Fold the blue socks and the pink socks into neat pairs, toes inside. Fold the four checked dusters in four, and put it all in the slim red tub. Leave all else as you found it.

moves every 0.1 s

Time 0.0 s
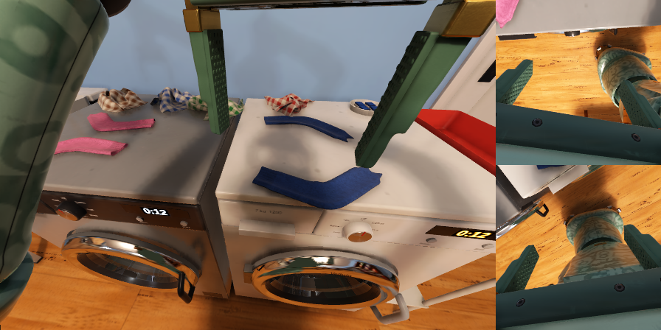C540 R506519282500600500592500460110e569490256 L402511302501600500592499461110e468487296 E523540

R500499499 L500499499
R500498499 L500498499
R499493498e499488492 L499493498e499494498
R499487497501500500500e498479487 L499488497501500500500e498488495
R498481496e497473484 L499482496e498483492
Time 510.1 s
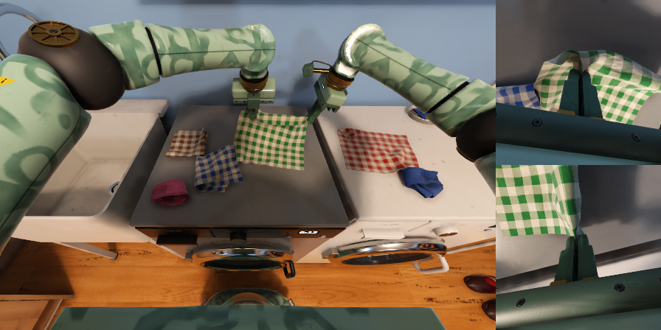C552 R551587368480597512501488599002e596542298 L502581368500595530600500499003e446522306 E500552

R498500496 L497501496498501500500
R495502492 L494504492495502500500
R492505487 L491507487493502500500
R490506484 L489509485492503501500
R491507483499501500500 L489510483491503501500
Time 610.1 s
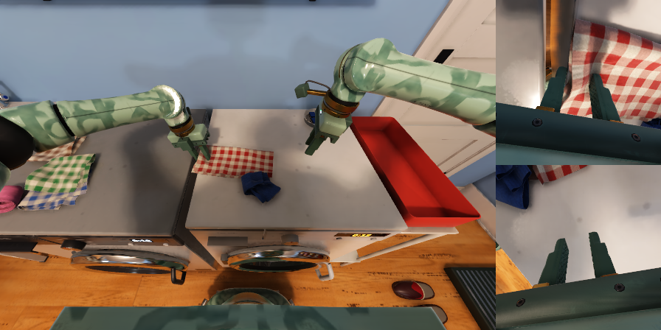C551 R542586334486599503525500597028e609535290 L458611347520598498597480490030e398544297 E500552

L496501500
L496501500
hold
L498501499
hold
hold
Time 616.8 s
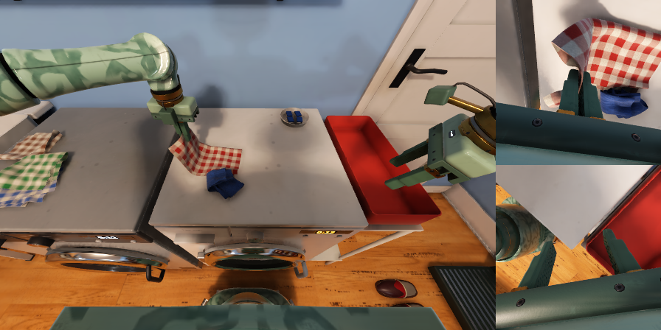C551 R577574303476595517558500582061e636535240 L449587346500600500599500486003e397527297 E500552

L484500502 B499485500
L485500501 B499485500
L486499500 B499486500
L487500500 B499486500
L488499500 B499488500
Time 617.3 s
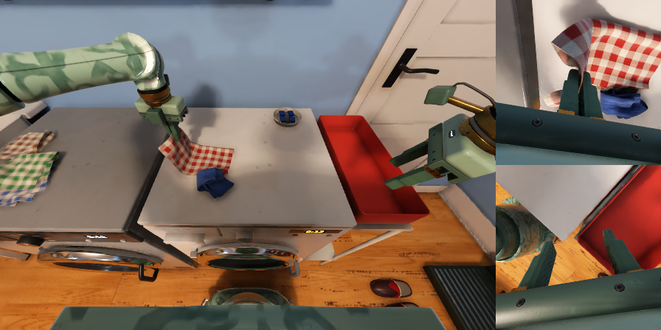C552 R577574303476595517558500582061e636535240 L442587347500600500599500486003e393527294 E500552

L489499501 B499489500
L490499501 B499490500
L491500500 B499491500
L493500500 B499493500
L494500500 B500494500
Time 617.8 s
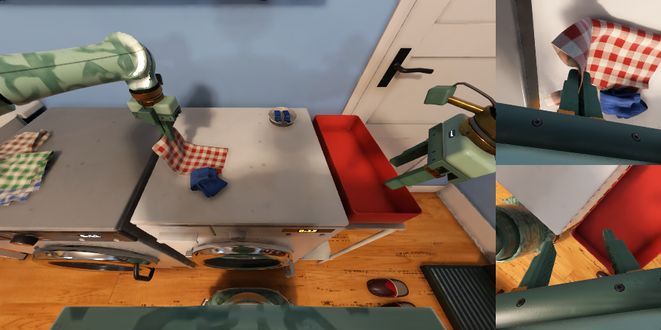C551 R577574303476595517558500582061e636535240 L437587347500600500599500486003e391528292 E500552

L495499500 B500496500
B500497500
hold
L499500499
hold
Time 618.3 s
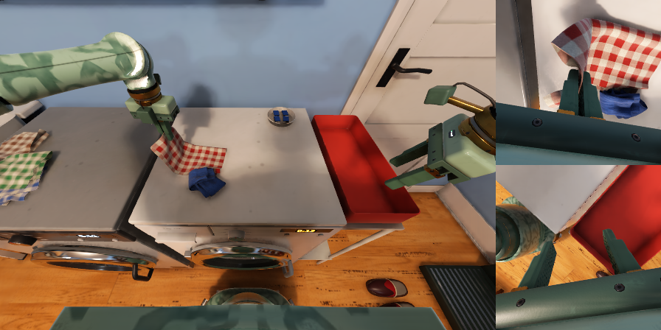C552 R577574303476595517558500582061e637535240 L436587347500600500599500486003e391528292 E500552

hold
hold
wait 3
L504499499501500503500
L509498499501500507500
L514497499501500510500
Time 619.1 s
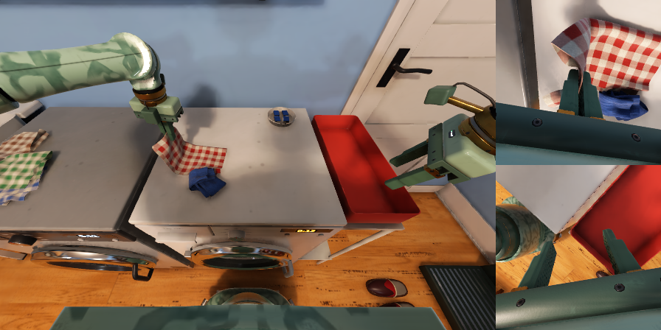C551 R577574303476595517558500582061e637535240 L439587347493600501599507487003e393527293 E500552

L517497499502500512500
L519497499502501514500
L519498499502500514500
L519500499502500513500
L518503498502500513500
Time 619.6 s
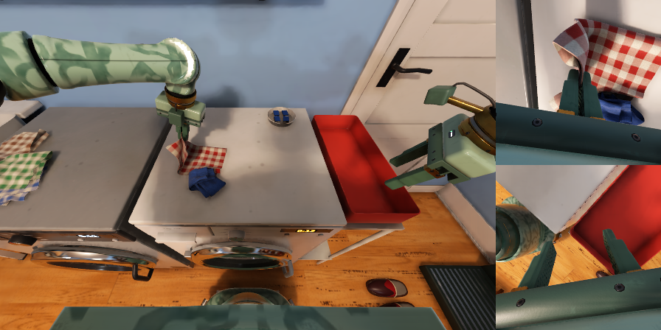C552 R577574303476595517558500582061e637535240 L449587347470595504594531487003e408521300 E500552

L518506497502500513500
L519508497502500514500
L519509497502501513500
L518510498501500512500
L517512498501500510500
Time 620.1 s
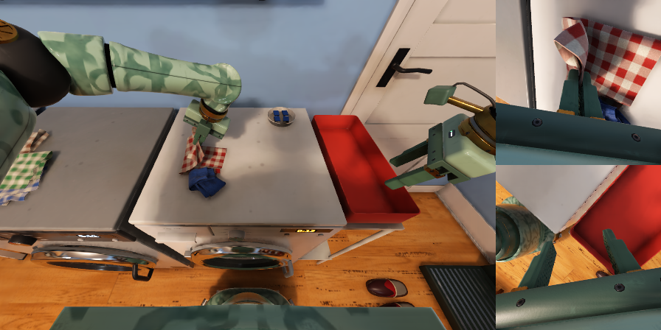C552 R577574303476595517558500582061e637535240 L458591346448585507585552489003e427520306 E500552

L516514498501500508500
L516516497501500507500
L514517497501500506500
L511516498501501505500
L508514498501501503500
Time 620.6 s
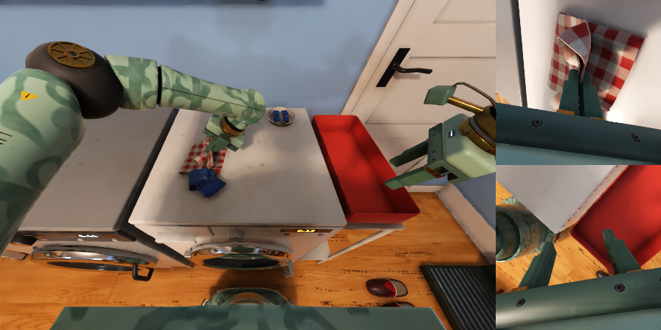C552 R577574303476595517558500582061e636535240 L465599345439579508578561489003e442526307 E500552

L505510499501500502500
L503507499
hold
hold
hold
hold
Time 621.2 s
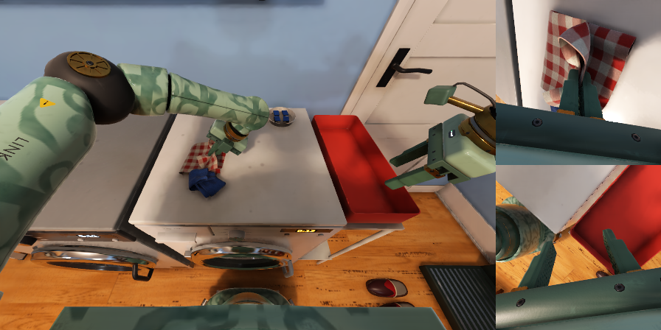C552 R577574303476595517558500582061e637535240 L467602345438578509577563490003e445529307 E500552

hold
L499500500
hold
hold
hold
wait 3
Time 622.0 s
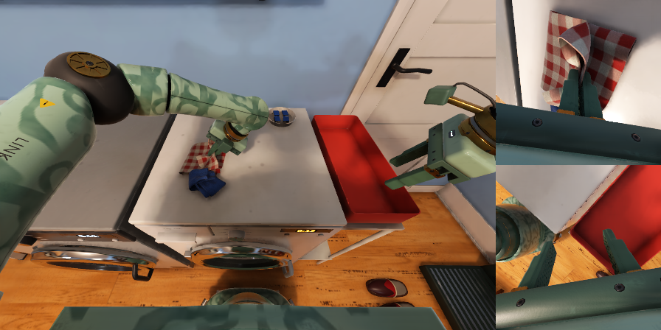C552 R577574303476595517558500582061e637535240 L467602345438578509577563490003e445529307 E500552

L502500500500500506500
L505501500501500511500
L507502500502500513500e528513496
L506502500502500513500e525520496
L505502501502500513500e524522495
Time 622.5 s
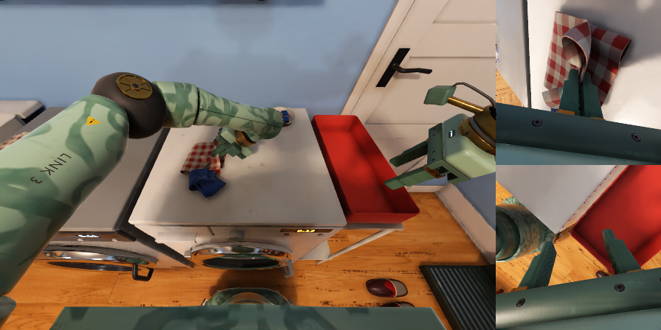C552 R577574303476595517558500582061e637535240 L469603346424564510564577491003e455534306 E500552

L505501501502501512500e523522495
L503500500501501508500
hold
hold
hold
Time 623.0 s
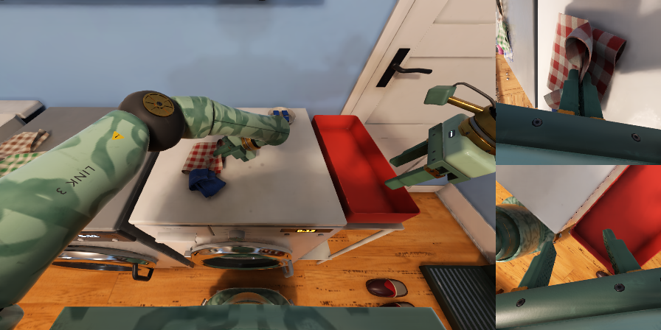C551 R577574303476595517558500582061e637535240 L470604346418557511556582492003e461540305 E500552

hold
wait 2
L500500499500500501510
L500500500500500501504
L499500500
L498500500501500500508
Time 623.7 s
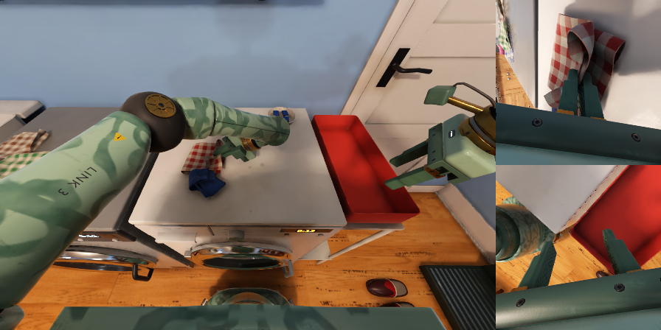C552 R577574303476595517558500582061e636535240 L470604346418556511556583492004e462540304 E500552

L499500499501500499513
L502499499
L505499499500500500500
L511499498
L515499497
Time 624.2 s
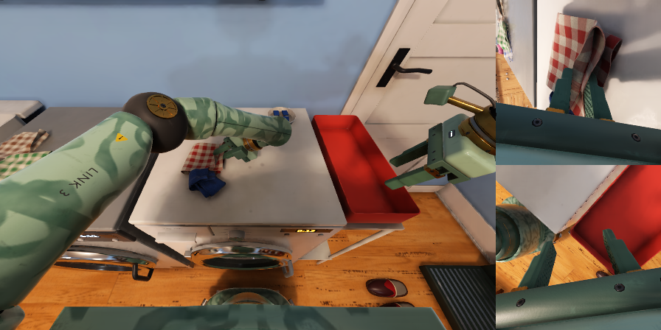C552 R577574303476595517558500582061e637535240 L472604346418557511556582492017e463541304 E500552

L517498497
L516498498e512510494
L515497498499500498500e508508496
L513495499499500495500
L510490501499500490500
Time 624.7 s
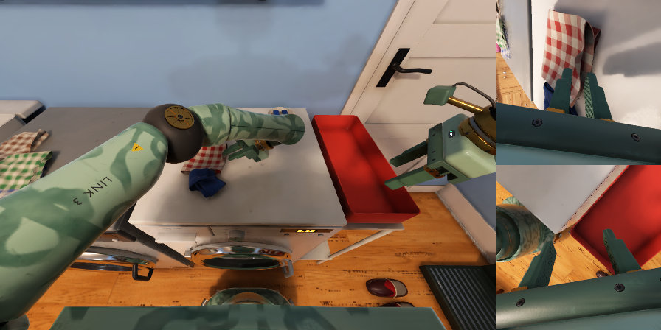C552 R577574303476595517558500582061e637535240 L481602345420559511559581492017e469543301 E500552

L507485503498500485500
L505483504498500482500
L503483505498499482500
L500483506497499482500
L497484507497500482497
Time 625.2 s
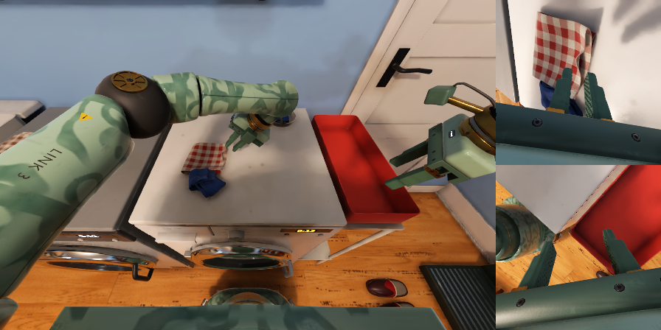C552 R577574303476595517558500582061e636535240 L483594347442581508580559489017e455533306 E500552

L492484508498500482500
L487484510498500482500
L485483511498500482500
L486484510497500483497
L486484510497499483500
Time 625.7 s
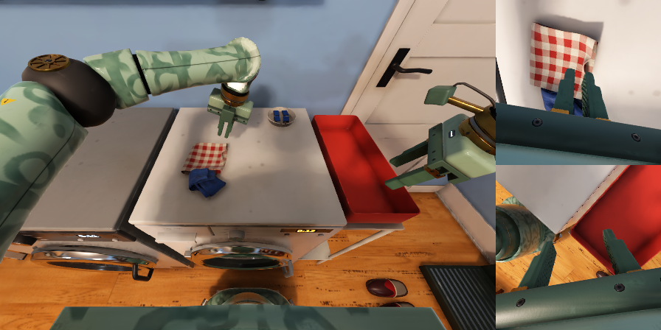C552 R577574303476595517558500582061e637535239 L477586352471596504595529487011e435530308 E500552

L486484510498499483500e467506497
L487486510498500484500
L489489508498500487500
L492491506499500490500
L495494503500500494500
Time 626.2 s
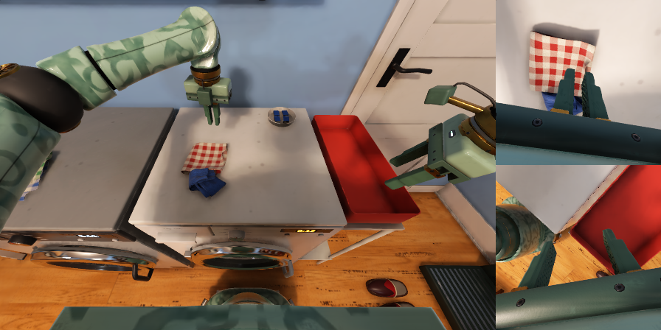C552 R577574303476595517558500582061e637535239 L471579357497600500599503486011e422532306 E500552

L497497501500500497500
hold
hold
hold
hold
R491500500500502499500 L499501500500502500500
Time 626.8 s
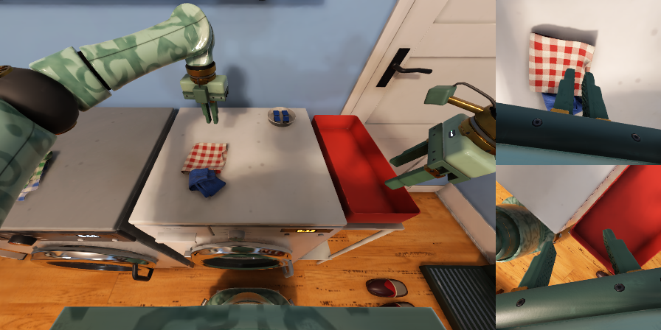C552 R577574303476595517558500582061e637535240 L471579357500600500599500486011e420533306 E500552

R481501501499504499500 L499502500500505500505
R472503502499506499500 L497503501500508500500
R466504502499508498500 L497504502500511500504
R462503502499509498500 L496505502500512500500
R462503502499508498500 L496505501500512500503
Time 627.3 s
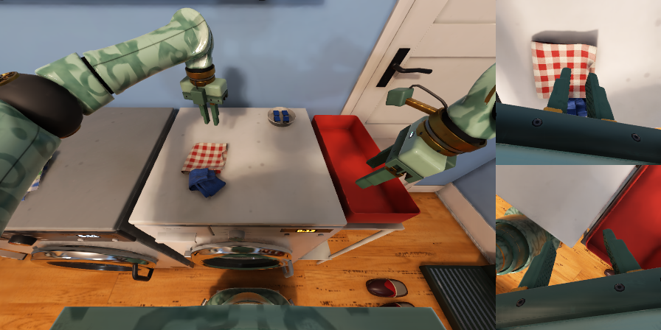C552 R562575304481596518567499574061e633533256 L469581358500600500596500471020e420535306 E500552

R462503502498508498500 L496505501500511500500
R462503503498509498500 L497504502501511500504
R462503503499509498500 L497505502501511500500
R462503502499508498503 L497505501500511500504
R462503502499508498500 L497504501500512499500
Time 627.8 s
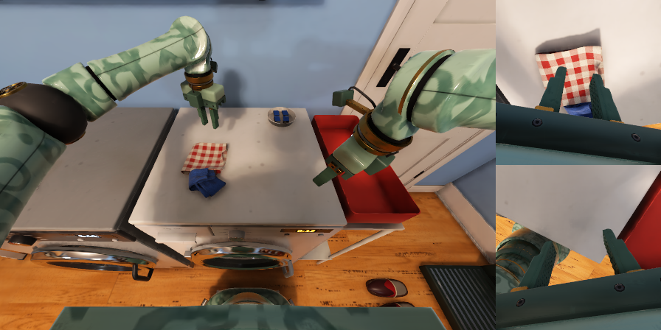C552 R543577306487598518577498564061e618528280 L468583359500600500588500453031e420538306 E500552

R462503502499509499500 L497504501500512499504
R462503502499509499500 L496505501500512500500
R462503502498508498500 L496505502500511500504
R462503502498508498500 L497504502501511500500
R461503503499508498500 L497505501501511500504
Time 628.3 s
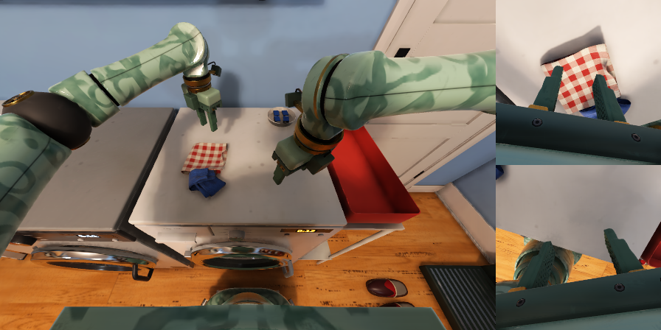C552 R521579308495599516587496550064e596522297 L466586360500600500575500434039e419541306 E500552

R462503502499508499500 L497505501500511500500
R462503502499509499500 L497504501500512500500
R462504503499508499500 L497505501500513500500
R462506505499507499500 L497506500501514500500
R463508506500507500500 L497507499501515500500
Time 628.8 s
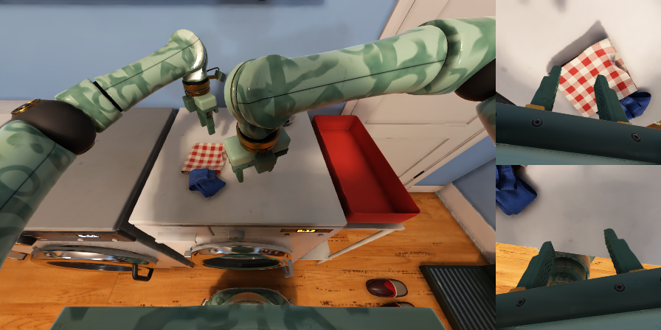C552 R501582310501599515593494536064e572517304 L464589361500600500558500418043e419545305 E500552

R463509507500506502500 L497507499500517500503
R463510507500506502500 L498508498500518500500
R464510508500506502500e466512503 L498508498500518500500
R464510508500506502500e465512501 L497508498500518500500
R464510507500506502500e465511499 L497508499500517499500
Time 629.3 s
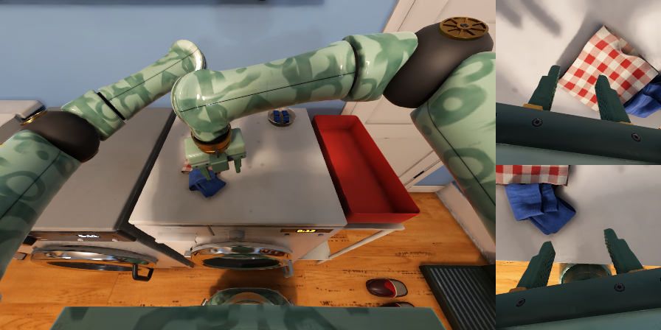C552 R483587313501599515596495526064e552521306 L463593360500600500532500405046e418549305 E500552

R464510507501506502500e466511497 L498507499501517499500
R465510508500505502500e466513496 L498508498501517500500
R469509507500505501500e469511494 L498507498501516500500
R473508506500504501500e474511494 L498506499500513500500
R480505504501503501500 L499504499500509500500
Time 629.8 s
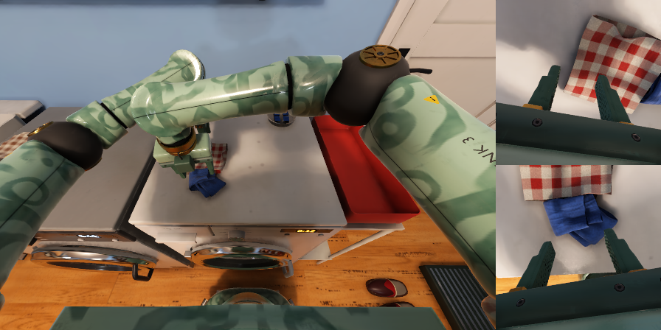C552 R464593318501599514599497515064e535527303 L462598360500600500499500400046e418553303 E500552

R487503503501502501500 L499503499500506500500
R495501502 L500500499500503500500
R499500501500500501500
hold
hold
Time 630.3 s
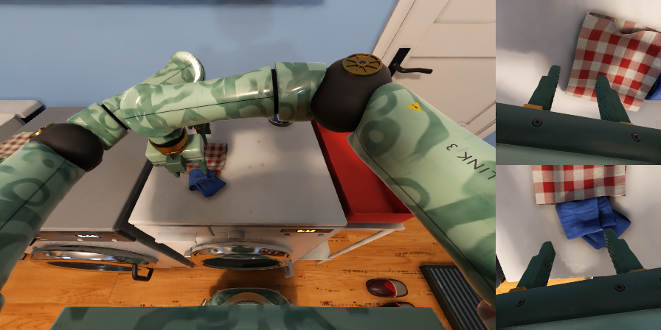C552 R460593319500599515599498513064e531528302 L461598360500600500494500400046e417554303 E500552

R497508502501497495493 L499509498498501500500
R495516505502494490491 L499517496496503500500
R495519505502495490500 L499519496496503500500
R497518503501497494500 L500513498
R499517501 L501510499499500500500
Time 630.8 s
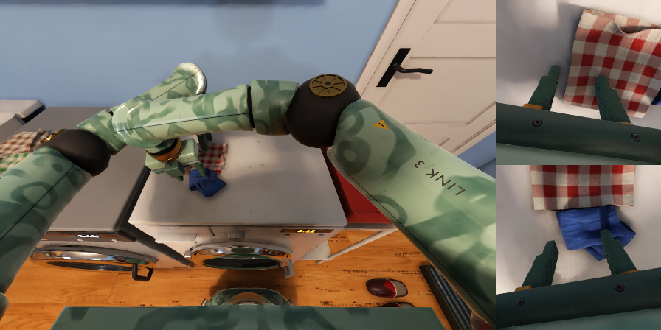C552 R459601320511598517597485520055e523533299 L461605359500600495490495401046e419557303 E500552

R500516500 L500507499
R500516499 L500507500
R500515499e499514500 L500506500
R500511500e499513499 L500506499
R500508500e499510499 L500505499
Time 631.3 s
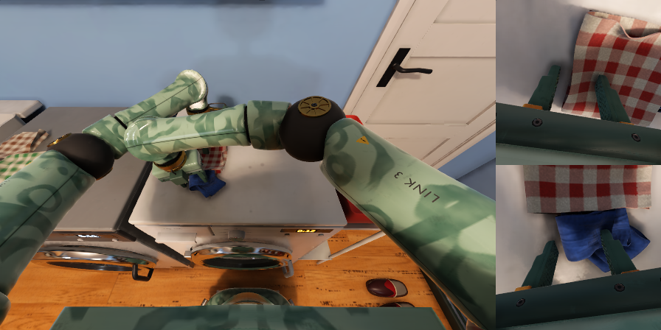C552 R458609321512598517597485520055e522540298 L461610359500600494491494401046e420559302 E500552

R500505499
hold
R500501500500500500500
hold
R501502500500500500493 L500502499500500500495
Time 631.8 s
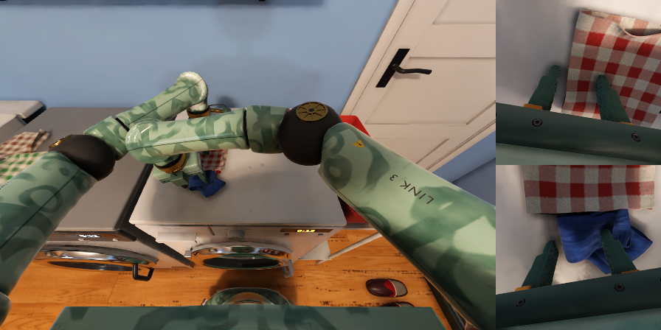C551 R458610321512598518597484520055e521541298 L461610359500600495491495401046e420560303 E500552

R502501500 L500502498
R503501500500500501492 L500501496500500500493
R504501501 L500501496
R504501501499500501490 L500501496500500500492
R505501501499500500490 L499501496
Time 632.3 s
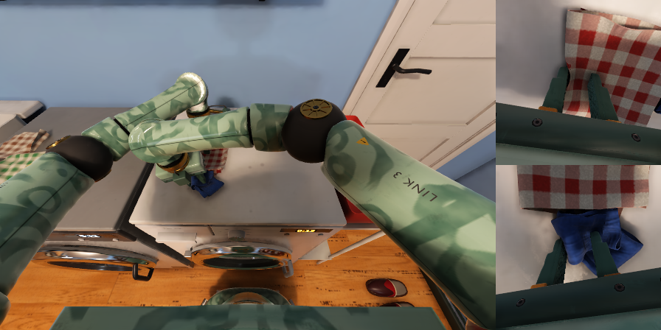C551 R460610321512598518597484520031e523541299 L461610358500600495491495401026e419560302 E500552

R504501501500500500494 L499501496500500500495
R504501501 L499501496
R504502501 L500501496
L500501497
R502501500
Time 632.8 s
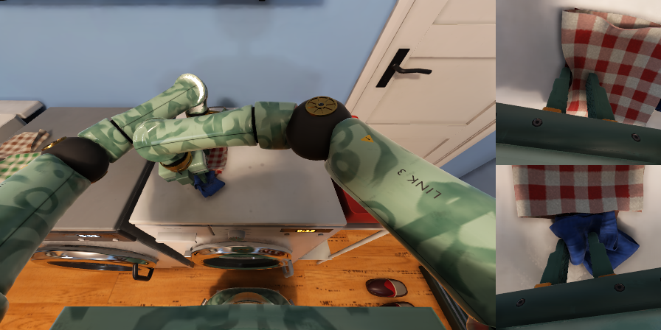C551 R461610322512598518597484520025e525540300 L461610356500600495491495401021e417560302 E500552

hold
hold
R501502500
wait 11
R502501500499500500493 L499501498499500500494
R503501500499500500490 L499501497499500500490
R502502501500501500492 L499501497500500500500
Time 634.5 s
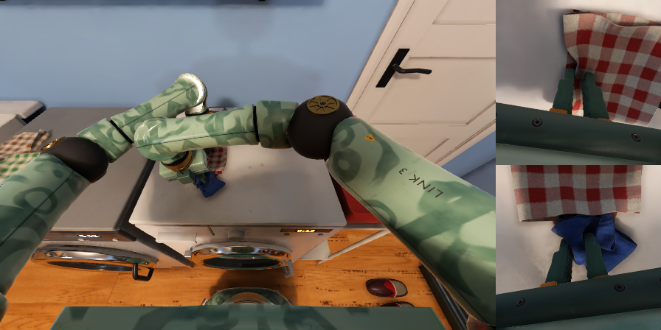C551 R462609322512598517597484521017e525540300 L461610356500600494491494401013e417560302 E500552

R502502500500501500492 L500502497500500500494
R502502500 L500501497
R503502501500500501494 L499504496
R502502501500500500494
R502502500500500500495 L499504496
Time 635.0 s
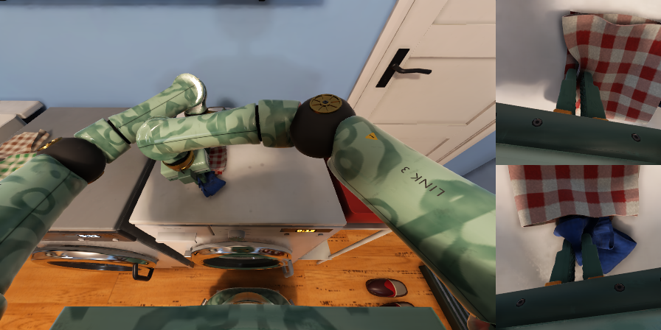C551 R463609322512598518597484520010e526540301 L461609355500600495491495401007e415560301 E500552

R502502500500500500495
R502502500499500500495
R501502500
hold
hold
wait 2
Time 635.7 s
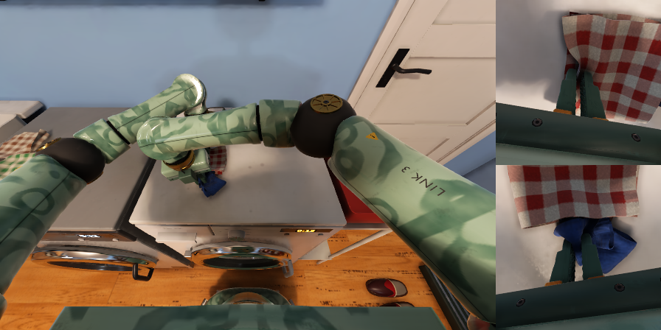C551 R463609322512598517597485520010e526540301 L461609354500600495491495401007e415560301 E500552

R501499500500500500500 L499500499
R501495500 L499496499
R501490500 L499492499
R500486500 L500487499
R500484500 L500484499500500500495
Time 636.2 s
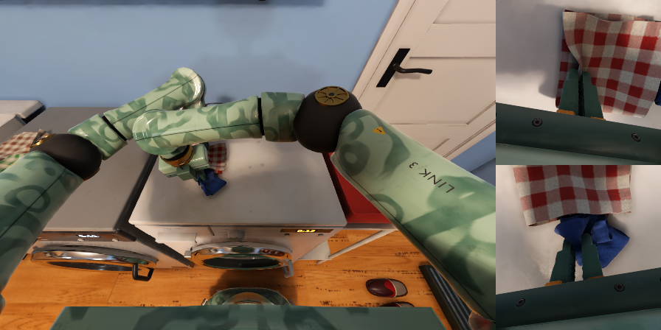C552 R463605322512598517597485520010e527537301 L461605354500600494491494401003e414558301 E500552

R501484499 L500483499
R501484499 L500483499
R500485499 L500484499
R500486500 L500486499
R500488500 L500488499
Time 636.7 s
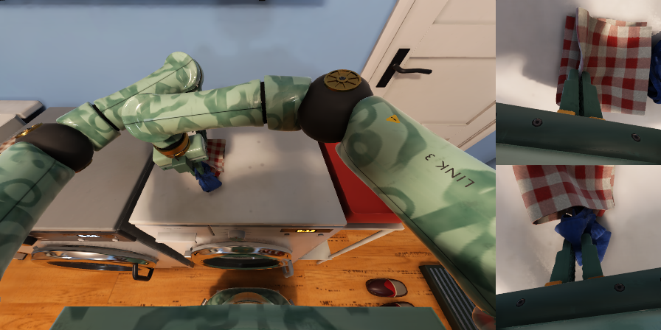C552 R463597322512598517597485520010e528532301 L461597353500600494491494401002e414553302 E500552

R500492499 L500491499
R500494499 L500494500
hold
L501499499
hold
hold
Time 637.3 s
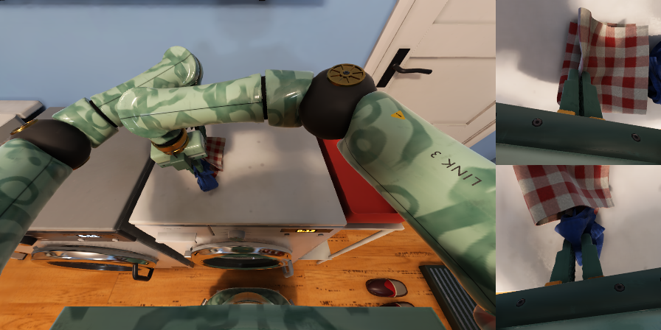C552 R463595322512598517597485520010e528530301 L461595353500600494491494401002e413551303 E500552

hold
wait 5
R499502500 L499503500
R498506500 L497506500
R496510499 L496510500
R496512499 L495512501
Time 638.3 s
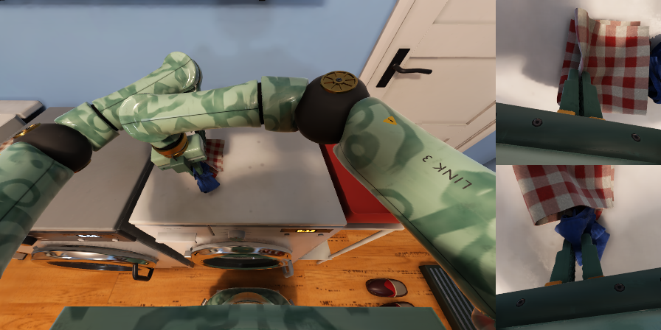C552 R462598322512598517597485520010e527532301 L460598353500600494491494401002e413553302 E500552

R495513500 L495513501
R495514500 L495514501
R495514500 L495514501
R496513500 L496513501
R496510500 L497511501
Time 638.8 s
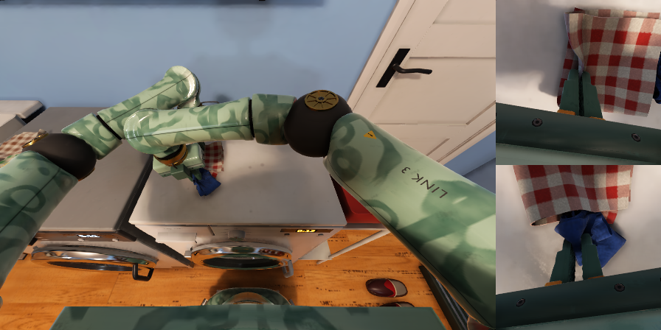C552 R460606322512598517597485520010e523538299 L457606354500600494491494401002e413558301 E500552

R497509500 L497510501
R498506500 L498508500
R499504500 L499505500
L499503500
hold
R500501500
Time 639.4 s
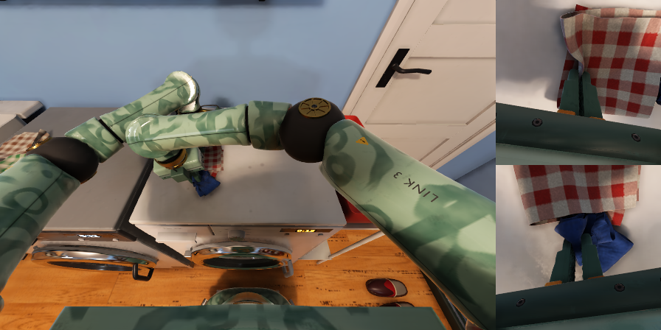C551 R459608322512598518597485520010e522540299 L456608355500600494491494401002e413559301 E500552

hold
L499502501500500501510
L499502502500500501509
L500500504501500500511
L501497504
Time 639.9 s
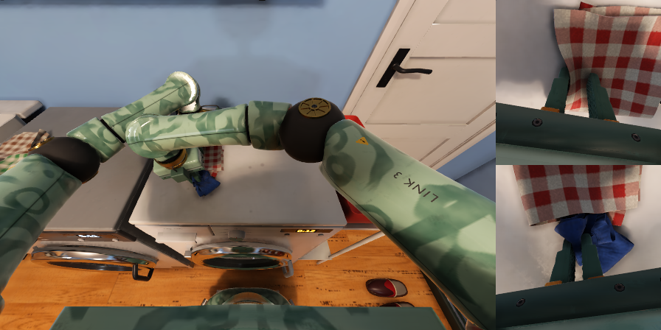C552 R459608322512598517597485520010e522540299 L456609356500600495491495401023e413559300 E500552

L501496504500500500516
L500493504
L500488504500500500526
L500479503
L500474501
